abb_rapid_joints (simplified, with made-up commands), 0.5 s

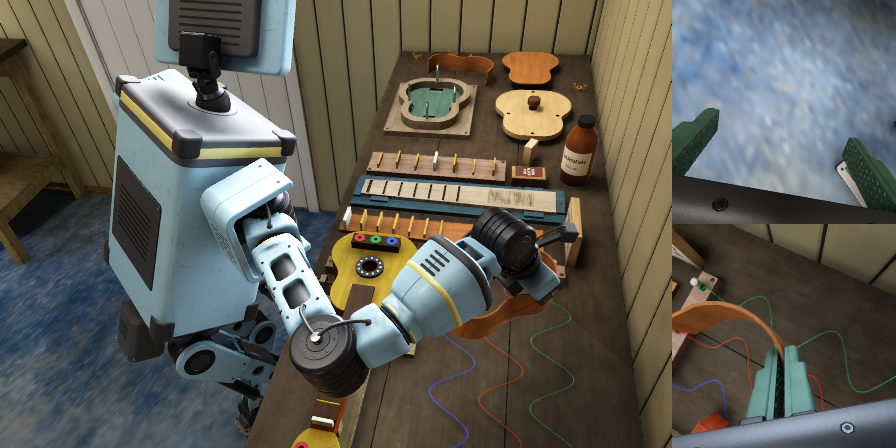R joints 119 111 -78 106 -92 77 8, 360 -651 1060, 48 -11 -87, -21 -98 1, 4. L joints 25 3 27 25 -112 35 49, 260 272 361, 38 -36 -85, -70 -72 -1, 110. Torso joints 423. Base. Camera -246 -996 1825, 39 64 -66, 80 -59 -10
T_ROB_R: MoveAbsJ [119.1,110.5,-78.0,105.8,-91.6,76.9,7.7], v10, fine, tool0;
T_ROB_R: g_MoveTo 3.7;
T_ROB_L: MoveAbsJ [24.9,3.2,26.8,25.4,-111.7,35.2,48.6], v10, fine, tool0;
T_ROB_L: g_MoveTo 110.0;
Set_torso [423.5];
Set_base [0.0,0.0,0.0];

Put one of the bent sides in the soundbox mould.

T_ROB_R: MoveAbsJ [118.4,102.6,-77.6,115.4,-90.1,76.0,11.9], v300, fine, tool0;
T_ROB_R: g_MoveTo 0.3;
T_ROB_L: MoveAbsJ [24.6,3.1,26.3,26.2,-111.8,35.2,49.4], v10, fine, tool0;
Set_base [0.2,0.2,0.0];
